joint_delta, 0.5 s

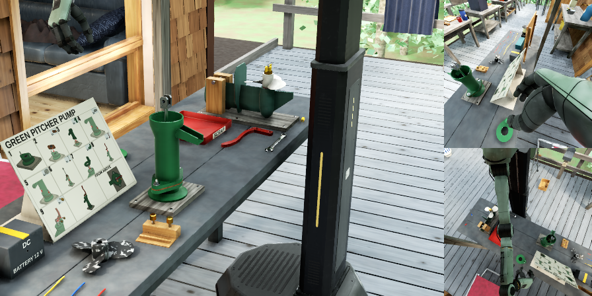R joints -31 62 37 31 -103 -39, 587 436 1195, -44 -23 -87, 5 96 -28, 46, tips 20 23 148, 31 89 150, 8 89 150, -14 48 80. Torso joints 843. Base. Camera -719 2273 1761, 38 -84 -38, -91 -41 1

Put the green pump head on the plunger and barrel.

R500502505501494504499t500500500i500500500m500500499r500500500 T476 B500500500
